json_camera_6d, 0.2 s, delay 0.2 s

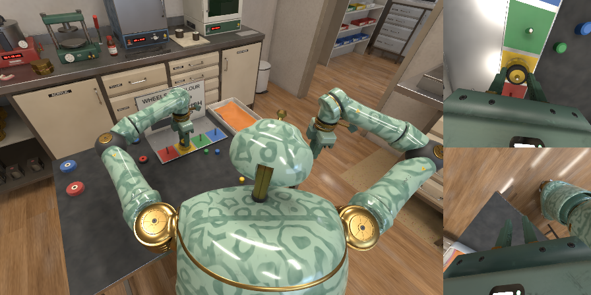R 333 19 810, -2 73 69, 2 69 -73, 22. L -162 -29 965, -3 73 68, 55 58 -60, 42. Base. Camera 691, 2 -73 -68
{"right": {"position": [0.333, 0.019, 0.810], "rotation": [1.000, 0.005, 0.025, 0.015, 0.687, -0.726], "gripper": 0.022}, "left": {"position": [-0.162, -0.029, 0.965], "rotation": [0.837, -0.355, 0.417, 0.547, 0.580, -0.604], "gripper": 0.042}, "base": [0.000, 0.000, 0.000]}

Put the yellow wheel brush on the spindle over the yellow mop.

{"right": {"position": [0.333, 0.019, 0.810], "rotation": [1.000, 0.005, 0.025, 0.015, 0.687, -0.726], "gripper": 0.022}, "left": {"position": [-0.163, -0.026, 0.968], "rotation": [0.837, -0.356, 0.416, 0.547, 0.580, -0.604], "gripper": 0.038}, "base": [0.000, 0.000, 0.000]}
